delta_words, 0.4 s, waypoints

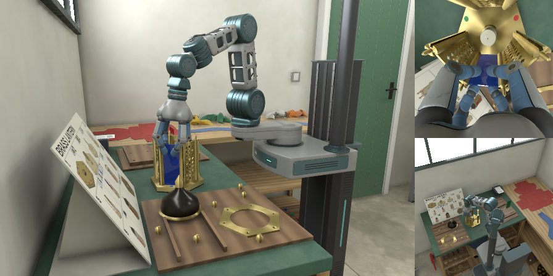R -118 255 894, -15 99 -8, 60 3 -80, 21, tips 0 -20 157, 21 0 157, 0 20 157, -20 0 157. Base. Camera 394, 0 24 97, 100 1 0

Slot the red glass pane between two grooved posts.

R left 1 up 48 away 6 cw 1 open 3t500498500i502500500m500502500r498500500 B500500500
